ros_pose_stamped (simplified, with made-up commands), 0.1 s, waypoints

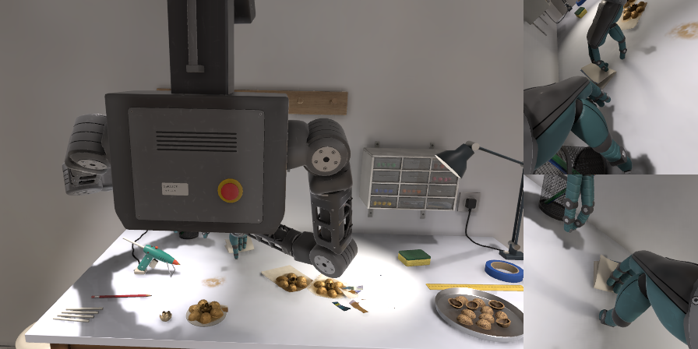R 499 -11 768, 13 1 -99, 99 1 13, 42, tips 13 21 124, 22 81 126, 4 74 125, -11 81 122. L 561 171 811, 0 14 -99, -1 99 14, 96, tips 15 11 123, 21 -104 125, 4 -104 126, -13 -105 121. Base. Camera -762 -145 1395, 97 4 -25, 4 -100 2
right_pose: {position: {x: 0.4985, y: -0.0112, z: 0.7680}, orientation: {x: 0.702, y: 0.710, z: 0.049, w: 0.044}}
right_gripper: {position: 0.0418}
right_thumb: {thumb_x: 0.0135, thumb_y: 0.0205, thumb_z: 0.1239}
right_index: {index_x: 0.0221, index_y: 0.0806, index_z: 0.1262}
right_middle: {middle_x: 0.0043, middle_y: 0.0740, middle_z: 0.1255}
right_ring: {ring_x: -0.0109, ring_y: 0.0814, ring_z: 0.1219}
left_pose: {position: {x: 0.5612, y: 0.1709, z: 0.8110}, orientation: {x: -0.002, y: 0.997, z: 0.071, w: 0.002}}
left_gripper: {position: 0.0960}
left_thumb: {thumb_x: 0.0150, thumb_y: 0.0108, thumb_z: 0.1235}
left_index: {index_x: 0.0211, index_y: -0.1040, index_z: 0.1248}
left_middle: {middle_x: 0.0041, middle_y: -0.1043, middle_z: 0.1256}
left_ring: {ring_x: -0.0128, ring_y: -0.1050, ring_z: 0.1212}
base: {forward: 0.0000, left: 0.0000, turn_left: 0.000}

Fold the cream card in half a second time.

right_pose: {position: {x: 0.4976, y: -0.0123, z: 0.7619}, orientation: {x: 0.702, y: 0.711, z: 0.030, w: 0.030}}
right_gripper: {position: 0.0402}
right_thumb: {thumb_x: 0.0144, thumb_y: 0.0191, thumb_z: 0.1244}
right_index: {index_x: 0.0211, index_y: 0.0746, index_z: 0.1262}
right_middle: {middle_x: 0.0043, middle_y: 0.0739, middle_z: 0.1255}
right_ring: {ring_x: -0.0125, ring_y: 0.0735, ring_z: 0.1213}
left_pose: {position: {x: 0.5607, y: 0.1702, z: 0.8105}, orientation: {x: -0.001, y: 0.998, z: 0.069, w: 0.002}}
left_gripper: {position: 0.0959}
left_thumb: {thumb_x: 0.0151, thumb_y: 0.0101, thumb_z: 0.1239}
left_index: {index_x: 0.0214, index_y: -0.1047, index_z: 0.1243}
left_middle: {middle_x: 0.0041, middle_y: -0.1042, middle_z: 0.1257}
base: {forward: -0.0003, left: 0.0000, turn_left: 0.000}
